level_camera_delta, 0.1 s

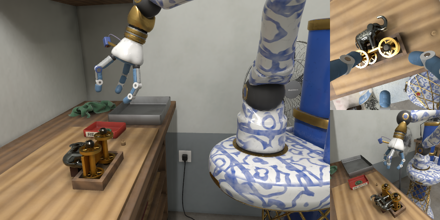R -145 140 684, -41 91 -3, 81 38 45, 75, tips 0 -45 147, 39 23 147, -40 23 147. Base. Camera 378, -1 28 96, 100 3 0

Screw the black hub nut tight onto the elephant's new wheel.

R503495500502497503501t500500500i500500500m500500500
